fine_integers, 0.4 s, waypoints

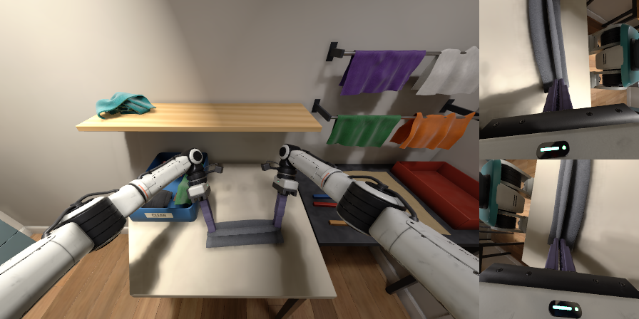R 474 -137 38, -59 18 -79, 80 6 -59, 4. L 456 97 37, -56 -27 -79, -80 -7 59, 3. Base. Head 0 38. Camera 156 0 577, 79 0 -61, 0 -100 0
47442,-13683,3775,-17812,-17833,4085,418,45627,9739,3738,19080,-16310,-3490,284,0,0,0,-20,6590

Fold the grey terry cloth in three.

47422,-13716,3799,-17810,-17836,4125,3259,45621,9775,3729,19082,-16295,-3539,2884,1,0,0,-25,6590
